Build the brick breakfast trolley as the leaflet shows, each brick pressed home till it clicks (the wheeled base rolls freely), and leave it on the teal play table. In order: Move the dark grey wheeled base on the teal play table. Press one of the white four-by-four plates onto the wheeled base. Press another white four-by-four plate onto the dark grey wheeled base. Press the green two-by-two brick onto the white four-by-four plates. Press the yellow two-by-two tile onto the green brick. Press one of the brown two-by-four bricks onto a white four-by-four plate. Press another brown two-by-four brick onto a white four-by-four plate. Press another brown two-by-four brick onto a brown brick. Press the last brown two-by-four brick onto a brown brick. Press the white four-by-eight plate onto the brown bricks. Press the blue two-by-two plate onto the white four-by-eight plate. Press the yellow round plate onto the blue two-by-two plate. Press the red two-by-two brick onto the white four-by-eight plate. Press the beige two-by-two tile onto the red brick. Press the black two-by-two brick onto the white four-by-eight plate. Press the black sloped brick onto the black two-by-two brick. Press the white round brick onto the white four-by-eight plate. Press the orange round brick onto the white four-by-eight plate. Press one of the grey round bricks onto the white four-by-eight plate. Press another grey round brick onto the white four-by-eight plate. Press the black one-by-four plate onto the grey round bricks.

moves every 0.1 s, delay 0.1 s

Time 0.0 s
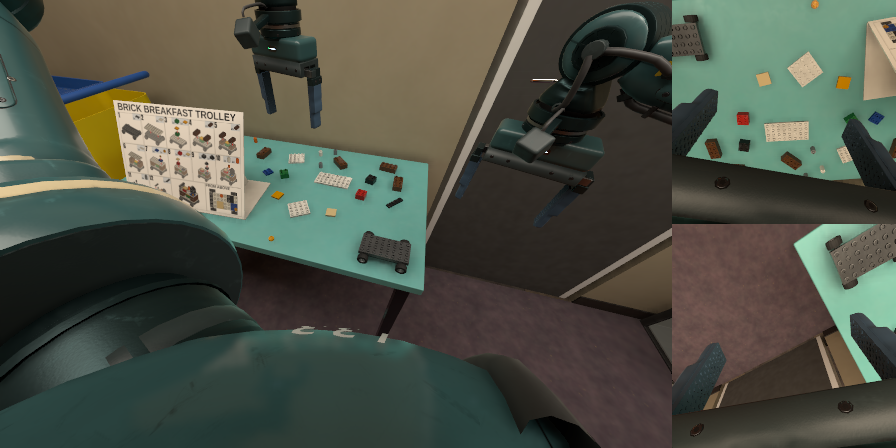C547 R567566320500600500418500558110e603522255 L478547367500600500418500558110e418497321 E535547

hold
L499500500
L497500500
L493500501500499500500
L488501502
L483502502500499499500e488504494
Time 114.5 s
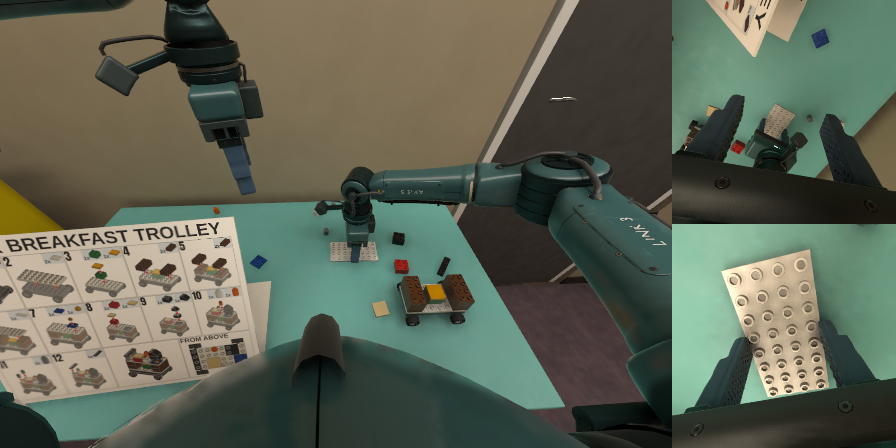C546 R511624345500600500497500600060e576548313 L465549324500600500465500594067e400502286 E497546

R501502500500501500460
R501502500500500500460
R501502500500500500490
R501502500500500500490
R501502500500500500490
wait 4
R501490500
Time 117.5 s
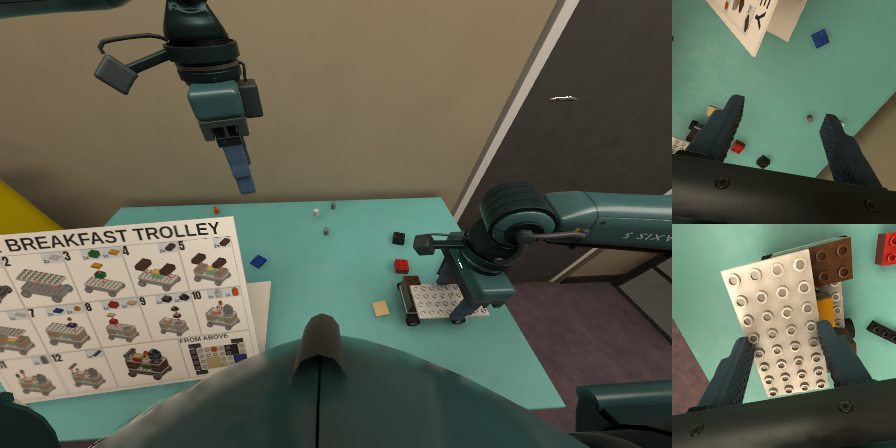C546 R552601298499600500496500600057e624536277 L465549324500600500465500594067e400502286 E497546

hold
hold
R499501508
R499502516
R499502519
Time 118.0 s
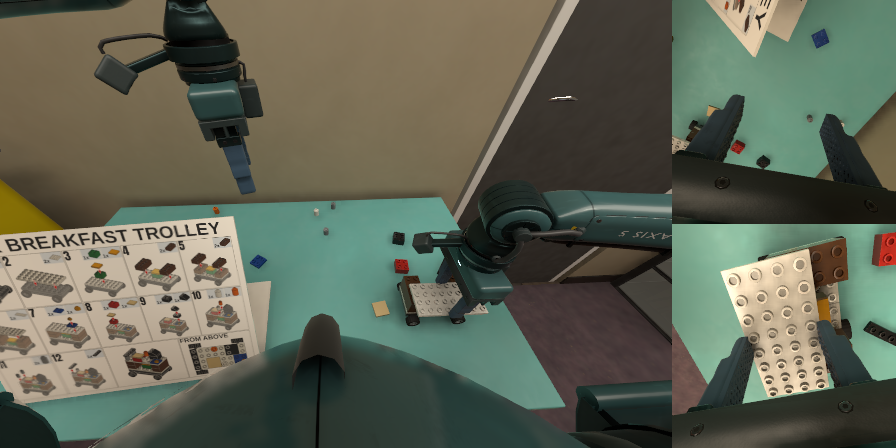C546 R552601301500600500496500600057e623536277 L465549324500600500465500594067e400502286 E497546

R499501517501500500500
R499502512
R500504507
R500504503
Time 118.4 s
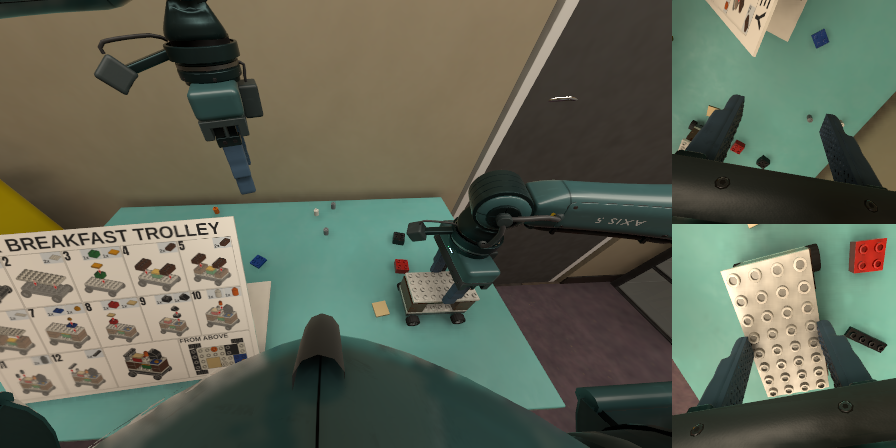C546 R552602307500600500496500600057e622537280 L465549324500600500465500594067e400502286 E497546

hold
R500500500
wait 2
R500502500
R500504500
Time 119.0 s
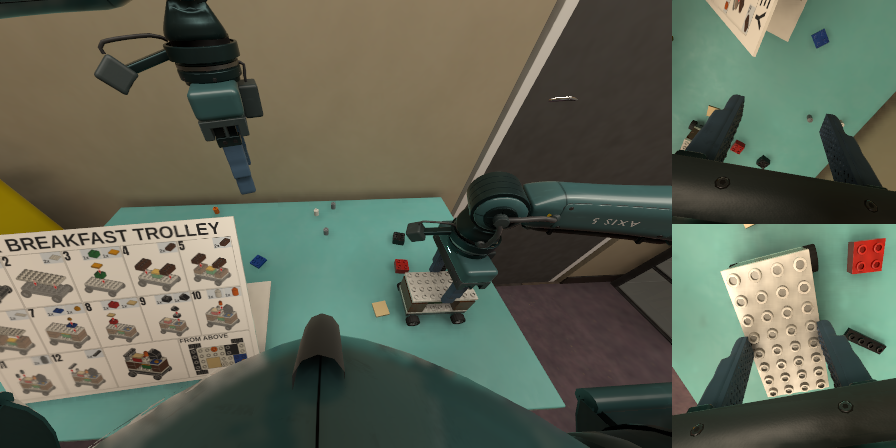C546 R552603307500600500496500600057e622537280 L465549324500600500465500594067e400502286 E497546

R500505500
R500505500
R500508500
R501510500
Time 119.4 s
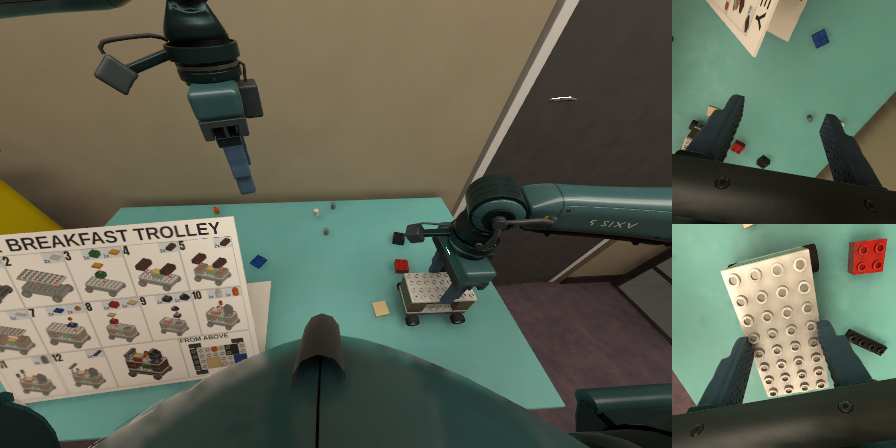C546 R552604308500600501496499600057e621537281 L465549324500600500465500594067e400502286 E497546

R501513500
R501515500499500500500
R502515500495500499500
R502515500493500499500
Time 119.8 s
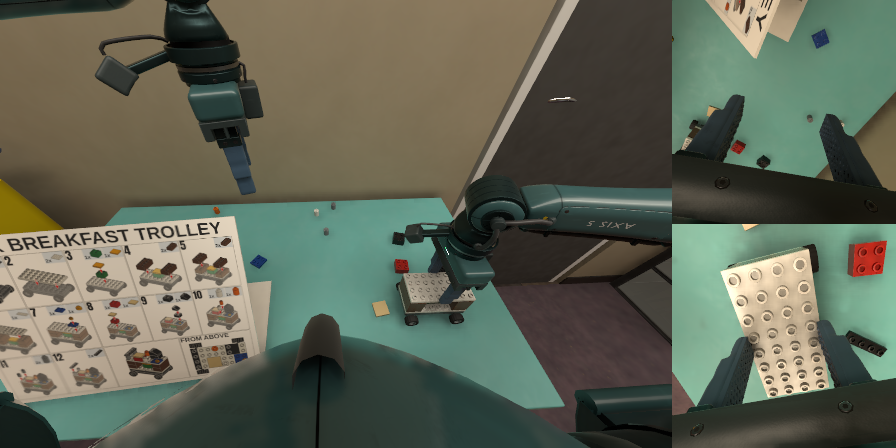C546 R551604308499600500496500600057e621538282 L465549324500600501465499594067e401502287 E497546

R502515500501500500500
R502514500510500500500e505502493
R502513500505500500500
R502512501495500500500
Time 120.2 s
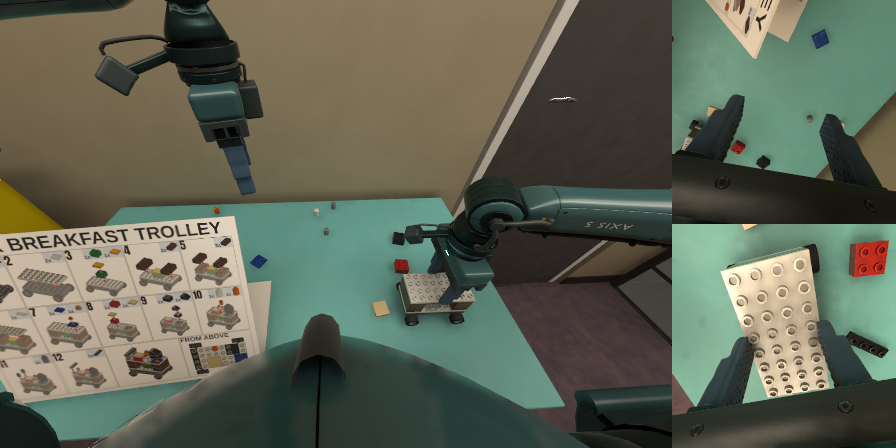C546 R552605308499600502496498600057e621537281 L465549324500600501465499594067e400502287 E497546

R502512500495500499500
hold
hold
hold
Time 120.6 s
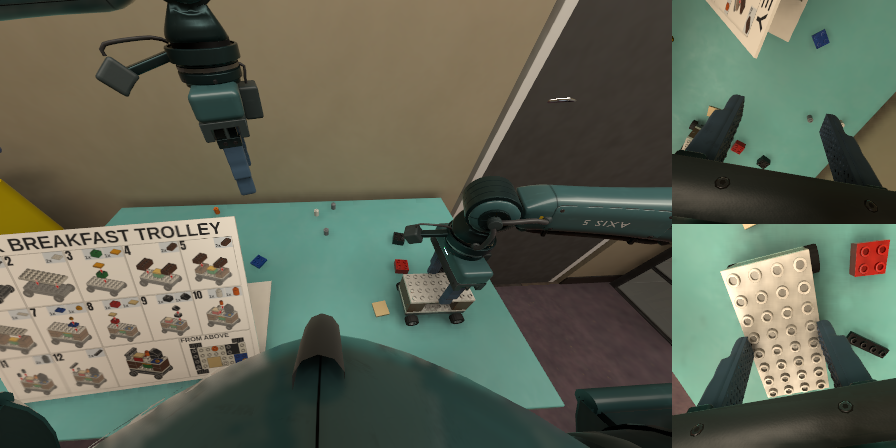C546 R552605308500600500496500600057e621537282 L465549324500600500465500594067e400502287 E497546

R502506500499500500500
R502501499500500500510
R501500500500500500505
hold
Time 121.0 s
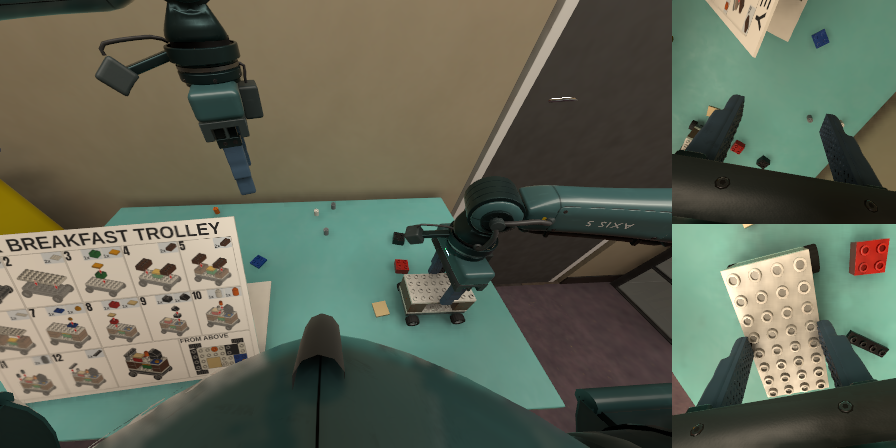C546 R552605307500600500496500600065e621537281 L465549324500600500465500594067e400502286 E497546

R500500500500500500497
hold
hold
hold
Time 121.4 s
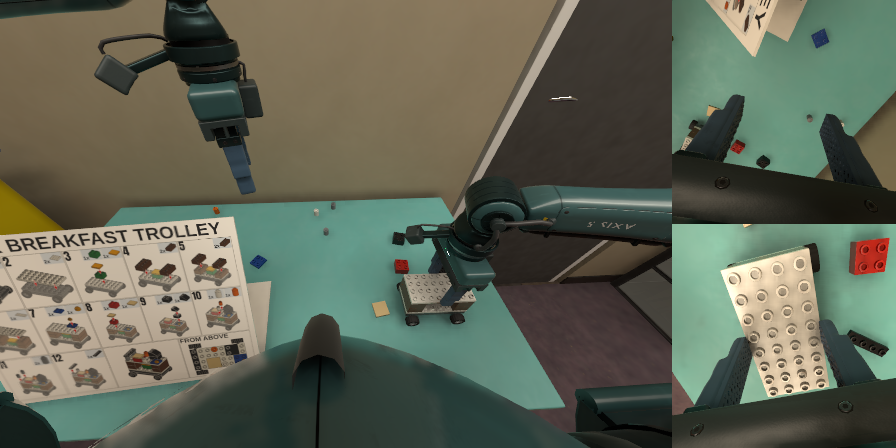C546 R552605307500600500496500600060e621537281 L465549324500600500465500594067e400502286 E497546

hold
R500493500 L500501490
R498485501 L501500479
R490481506500502500500 L502499467
R481482513500505500467 L502500460
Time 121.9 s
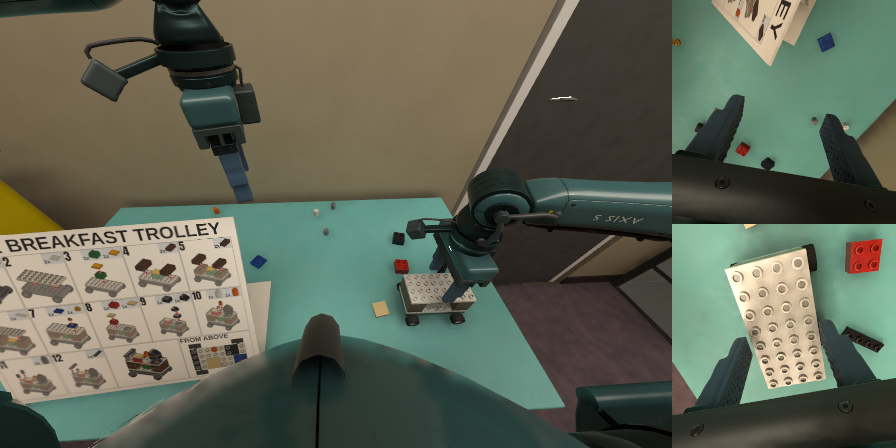C546 R550600308499600500497500600060e620535282 L465549316500600501465499594067e398501284 E497546

R471487521500506500500 L502500455e490494485
R464493526500507500500e467492536 L502500454e491493485
R462499527500507500500e464494536 L502500455e493493486
R464502526500507500500e465497530 L502500458e494493488
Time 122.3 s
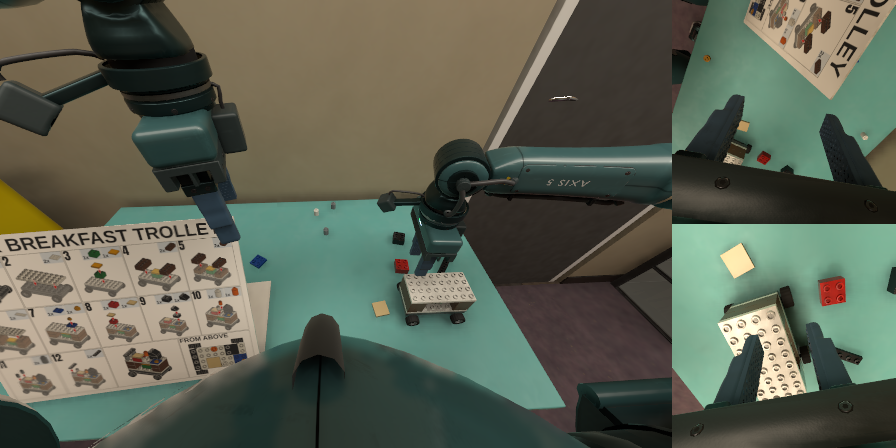C546 R536596318500600500507500600030e608532296 L466549297500600501465499594067e394498278 E497546

R470505522500506500500 L502500463e496494490
R475507518501505500500 L502500469e497495492
R483509512501504500500 L501500477e498496494
R490510507 L501500484e499497496
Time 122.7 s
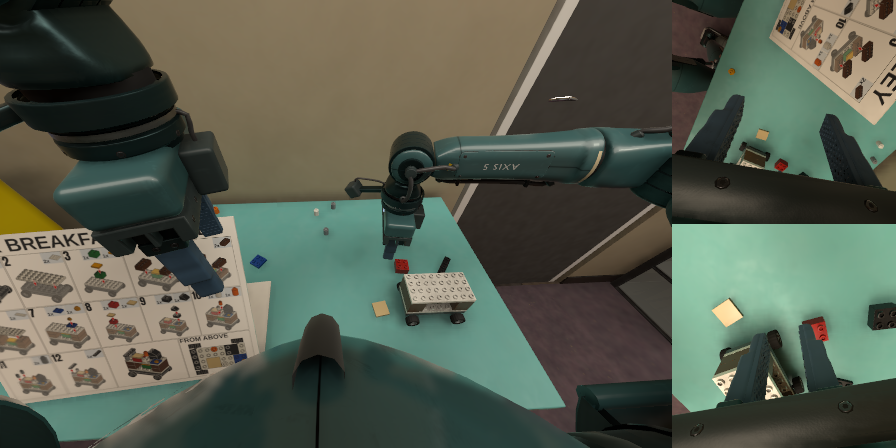C546 R525599326500600500514500599027e597533304 L467549283500600501465499594067e392496274 E497546

L501500492
R499503501
hold
hold
hold
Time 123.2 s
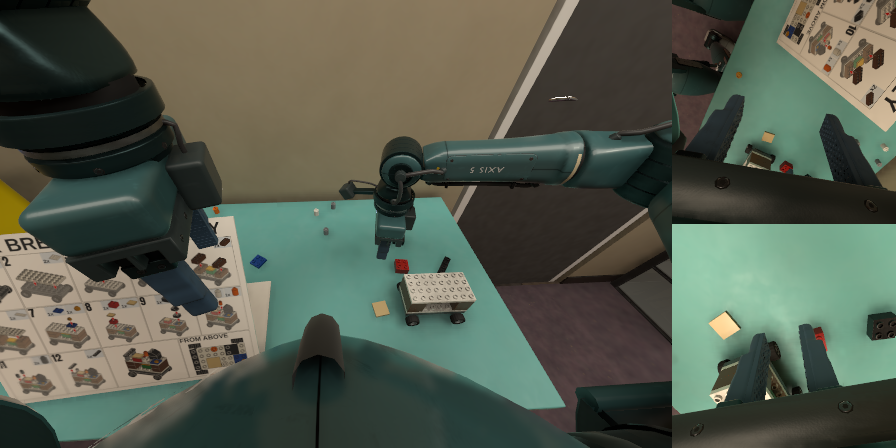C546 R524600327500600500515500599027e596534305 L467549281500600501465499594067e392496273 E497546

B500505500
B500513500
B500521501
B500527501
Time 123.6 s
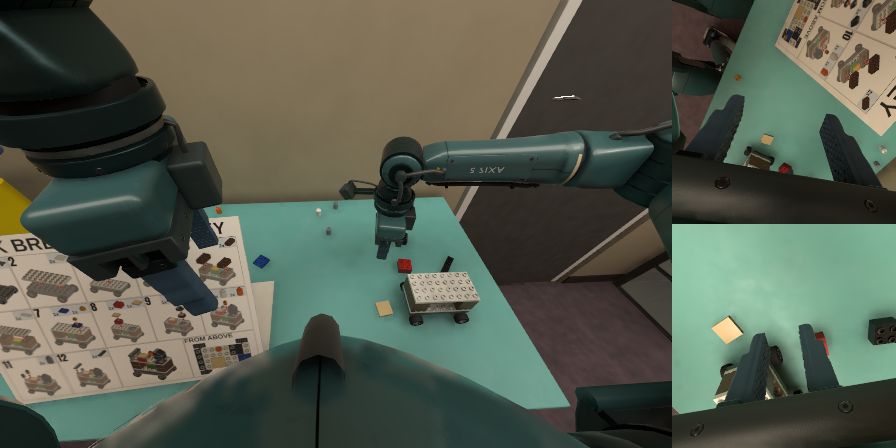C546 R524600327500600500515500599027e595534305 L467549281500600500465499594067e392496273 E497546

B500529501
B500528501
B500523501
B500515500
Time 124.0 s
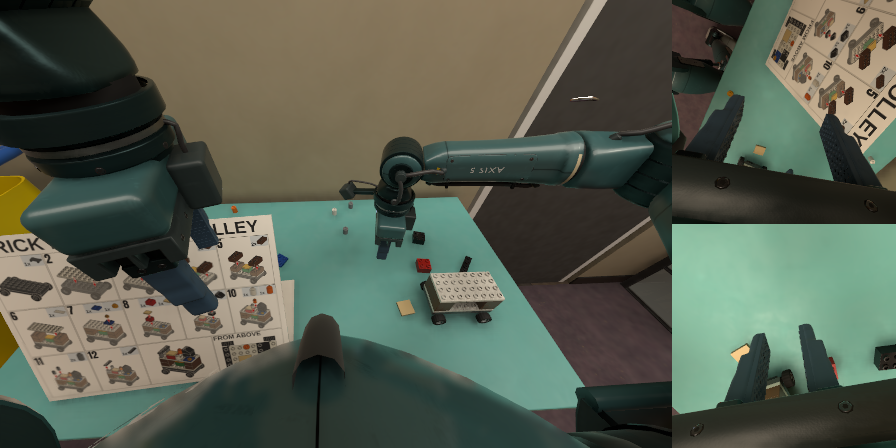C546 R525600327500600500515500599027e596534305 L467549281500600501465500594067e393496273 E497546

R501500500 B500506500
hold
hold
hold
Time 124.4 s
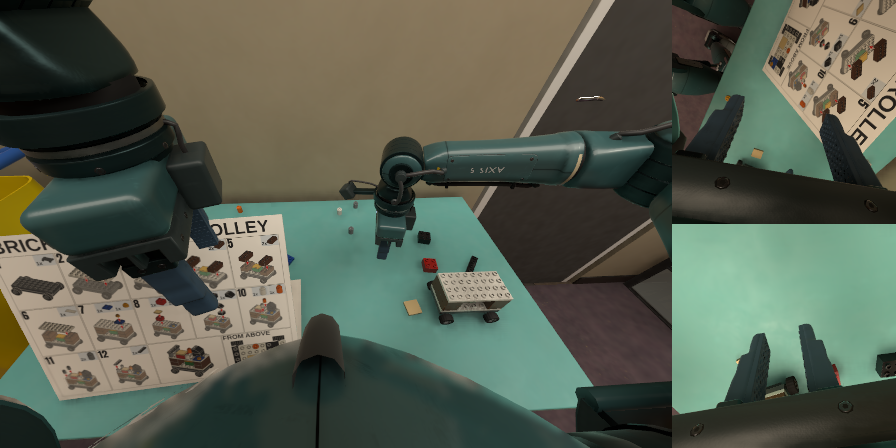C546 R524600327500600500515500599027e596534305 L467549281500600501465499594067e392496273 E497546

hold
hold
R488502502500502500500
R475505505500505500500
R461508507500507500500
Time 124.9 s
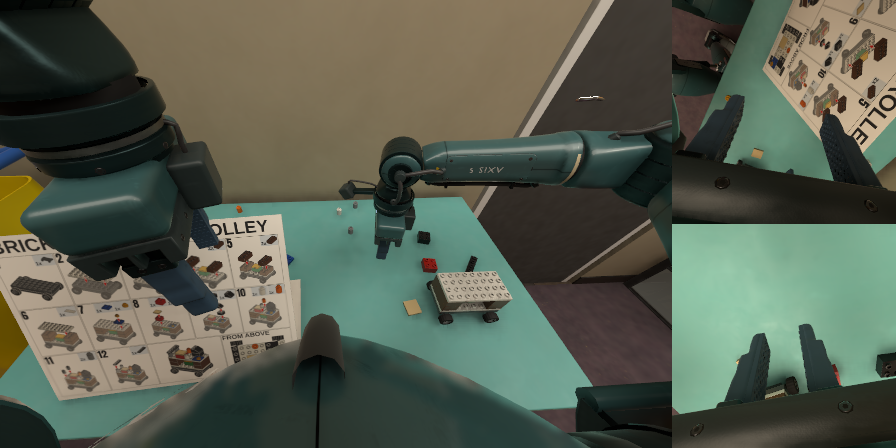C546 R521601327500600500517500599027e591534308 L467549281500600501465499594067e392496274 E497546

R453509508500509500500
R448510509500510500500
R447510510500510500500
R447510510501510500500
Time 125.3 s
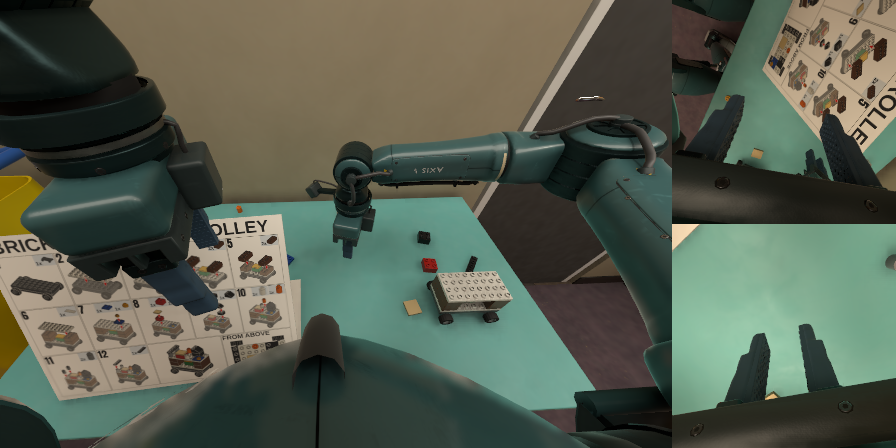C546 R501605331501600500530500595027e570538315 L467549281500600501465499594067e392496273 E497546

R448510509501510500500
R448510509501509501500
R449510509501509501500
R456510509501508501500
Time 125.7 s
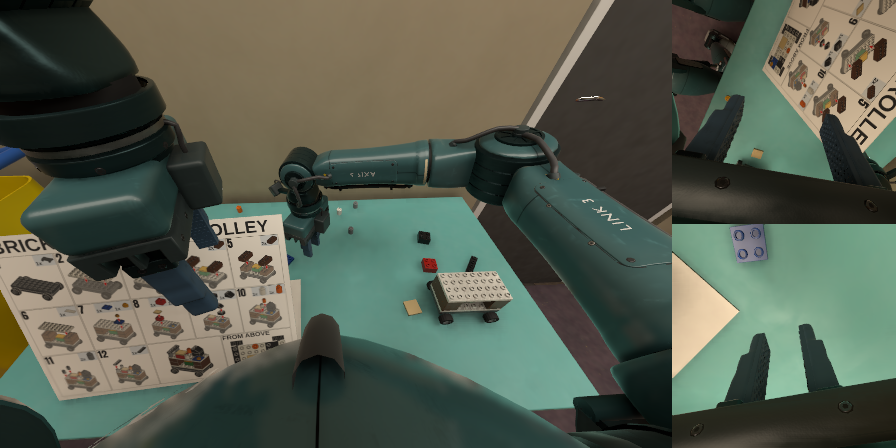C546 R479609335500600500543500590027e548542315 L467549281500600501465499594067e392496273 E497546

R465511507500507500500
R478512505
R489513502
R497509502501500501500
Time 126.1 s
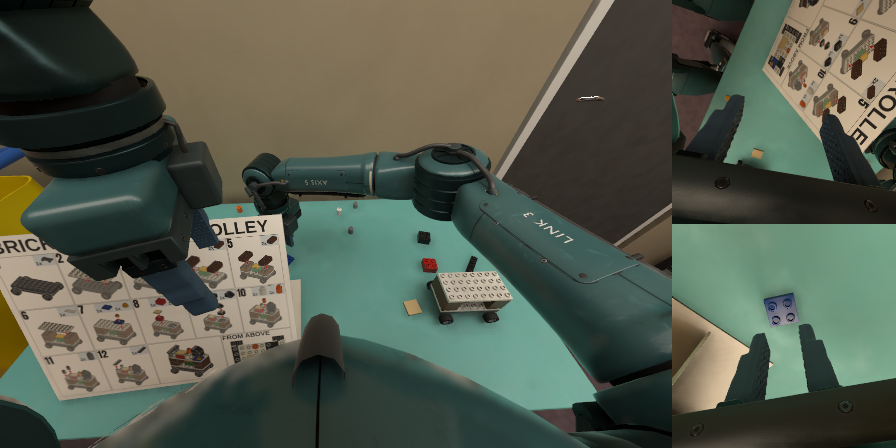C546 R466614337501600499550500587027e535546313 L467549281500600501465499594067e393496273 E497546

hold
hold
hold
R500508500
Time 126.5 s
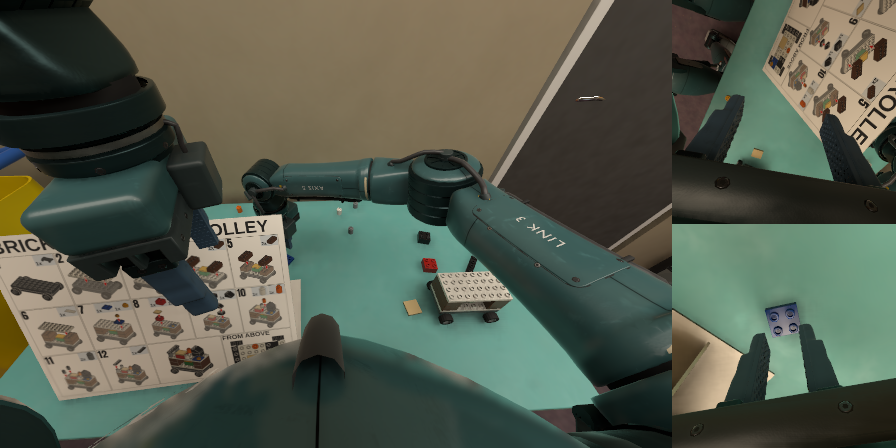C546 R466615337500600500550500587027e535547313 L467549281500600501465499594067e392496273 E497546

R500515500
R500517499
R500513500
R500510500
